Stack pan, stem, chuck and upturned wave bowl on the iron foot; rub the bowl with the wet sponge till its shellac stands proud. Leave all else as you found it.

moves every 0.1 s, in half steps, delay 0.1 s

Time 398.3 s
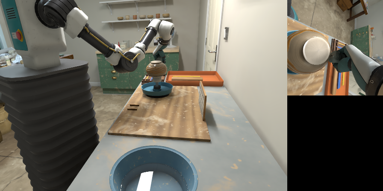C521 R526557534537592514427520566000t516547620i523559625m504557624r488553621l473555609e474540468

R549488440506544495500
R535492439506540495500
R501490486503506497500
R472490538500472500500
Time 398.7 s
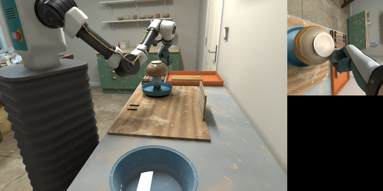C521 R534555523543590507446519582000t516547620i523559625m504557624r488553621l473555609e477542456

R447496558498454501500
R443504544498456501500
R489508512495488504500
R544512481492524507500
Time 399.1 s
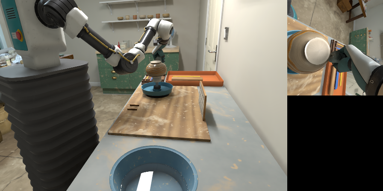C521 R526556533538591516427519565000t516547620i523559625m504557624r488553621l473555609e475541465

R567522453489544509500
R559532446486540512500
R523538493485510513500
R483538551486476515500
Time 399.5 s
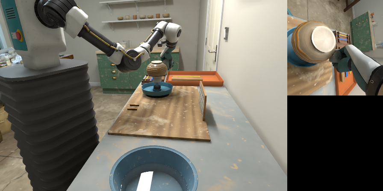C521 R538563525532595500441520578000t516547620i523559625m504557624r488553621l473555609e479536465

R439536570485456516500
R421532552485456513500
R467528507487486509500
R532522467491520508500
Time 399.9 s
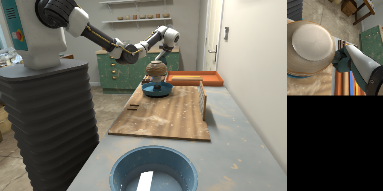C521 R527571536523597496422521559000t515547620i523559625m504557625r488553621l473555609e475532480

R563516433492542507500
R550512426494542505500
R512506477497512503500
R473500542500476500500
